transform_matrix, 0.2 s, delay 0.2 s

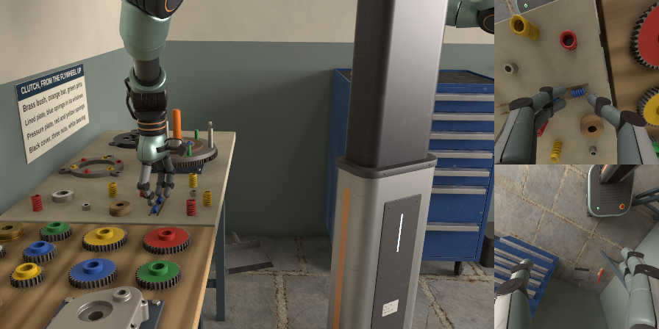R 301 -338 227, 0 0 -100, 0 100 0, 126, tips 0 -75 146, 12 74 147, -12 74 147. L 159 427 44, 2 -2 -100, -66 75 -3, 31, tips 0 25 146, 12 -23 147, -12 -23 147. Base. Camera -804 709 455, 83 -45 -32, -47 -88 1
right matrix: -1.000 0.000 0.002 0.301 0.000 1.000 -0.002 -0.338 -0.002 -0.002 -1.000 0.227; gripper: 0.126; thumb: 0.000 -0.075 0.146; index: 0.012 0.074 0.147; middle: -0.012 0.074 0.147
left matrix: -0.747 -0.664 0.022 0.159 -0.665 0.747 -0.022 0.427 -0.002 -0.031 -1.000 0.044; gripper: 0.031; thumb: 0.000 0.025 0.146; index: 0.012 -0.023 0.147; middle: -0.012 -0.023 0.147
base: 0.000 0.000 0.000

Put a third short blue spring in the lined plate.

right matrix: -1.000 0.000 0.002 0.301 0.000 1.000 -0.002 -0.338 -0.002 -0.002 -1.000 0.228
left matrix: -0.747 -0.664 0.017 0.156 -0.665 0.747 -0.029 0.428 0.007 -0.033 -0.999 0.023
